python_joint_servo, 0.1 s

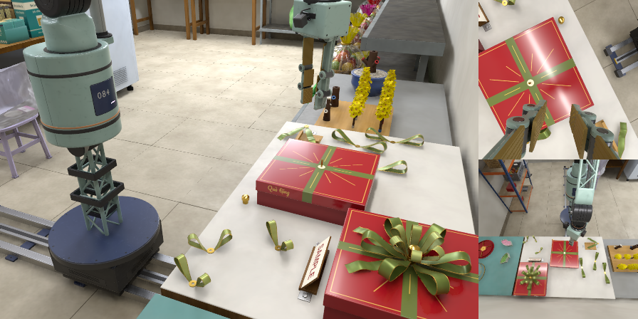R joints 7 49 81 0 50 -61, 933 -108 242, 0 0 -100, -81 59 0, 41. Torso joints 227. Base. Camera 1130 -1101 600, -34 81 -48, 93 38 -1
arm.servo_j([0.118, 0.856, 1.411, -0.002, 0.876, -1.062])
arm.gripper.move(0.041)
torso.move(0.227)
base.move(0.000, 0.000, 0.000)

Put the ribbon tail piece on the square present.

arm.servo_j([0.098, 0.837, 1.484, 0.020, 0.811, -1.057])
arm.gripper.move(0.030)
